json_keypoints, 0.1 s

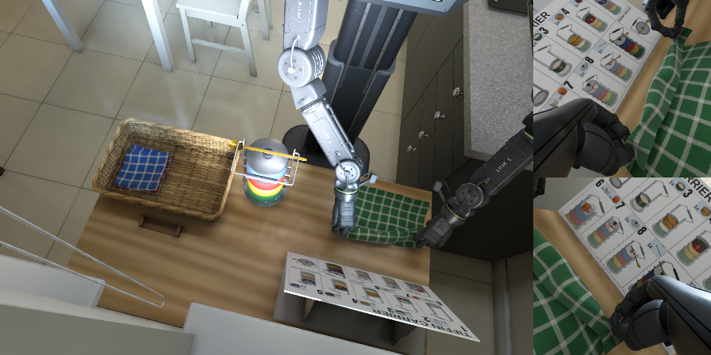R 470 33 59, 4 1 -100, 97 25 4, 0, tips 13 38 102, 19 46 104, 5 46 104, -8 36 47, -18 35 43. L 456 259 56, 3 -2 -100, -87 49 -4, 0, tips 13 -34 102, 19 -46 105, 5 -46 103, -8 -36 47, -18 -35 43. Base. Camera 839 -158 1069, -42 -6 -91, -22 97 4
{"right": {"points": [464.8, 32.3, 178.8, 460.0, 31.0, 58.5, 479.4, 35.9, 59.3], "thumb": [13.3, 37.8, 101.9], "index": [19.1, 45.6, 104.1], "middle": [4.5, 46.0, 103.5], "ring": [-8.1, 35.8, 47.1], "little": [-18.3, 35.3, 42.6]}, "left": {"points": [451.4, 262.1, 175.5, 446.9, 264.2, 55.1, 464.3, 254.3, 56.0], "thumb": [13.2, -34.4, 102.5], "index": [19.5, -46.1, 104.7], "middle": [4.5, -45.9, 103.5], "ring": [-8.2, -36.1, 47.0], "little": [-18.2, -34.7, 43.2]}, "base": [0.0, 0.0, 0.000]}

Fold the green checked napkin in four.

{"right": {"points": [446.8, 33.4, 172.8, 442.0, 31.9, 52.5, 461.2, 37.3, 53.3], "thumb": [14.1, 40.1, 101.0], "index": [19.4, 43.9, 104.0], "middle": [4.5, 44.6, 102.8], "ring": [-8.2, 35.1, 47.8], "little": [-18.1, 35.4, 42.5]}, "left": {"points": [438.5, 262.1, 170.8, 434.7, 265.2, 50.5, 452.2, 255.5, 51.3], "thumb": [13.4, -38.3, 101.0], "index": [18.8, -43.7, 103.7], "middle": [4.9, -44.6, 103.1], "ring": [-8.2, -35.5, 47.4], "little": [-18.0, -34.9, 43.5]}}
